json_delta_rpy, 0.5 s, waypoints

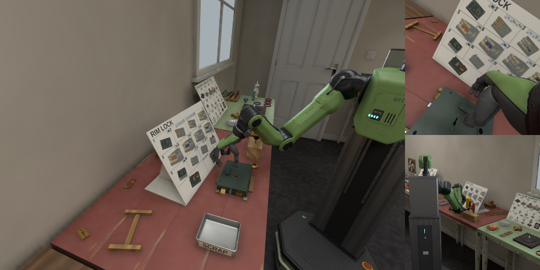R 563 -302 83, -7 20 -98, 62 -76 -20, 50, tips 15 14 124, 24 79 126, 6 79 125, -10 40 66. Base. Camera 1015 193 550, -48 -75 -45, -85 53 3

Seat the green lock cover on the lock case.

{"arm": {"position": {"x": 0.0, "y": 0.0, "z": 0.1}, "rotation": {"roll": -0.3, "pitch": 0.4, "yaw": -0.1}, "thumb": {"thumb_x": -0.2, "thumb_y": -0.2, "thumb_z": 0.1}, "index": {"index_x": 0.0, "index_y": 0.2, "index_z": 0.0}, "middle": {"middle_x": 0.1, "middle_y": -0.7, "middle_z": -0.1}, "ring": {"ring_x": 0.0, "ring_y": 0.1, "ring_z": -0.5}}, "base": {"forward": -2.5, "left": 0.0, "turn_left": 2.8}}
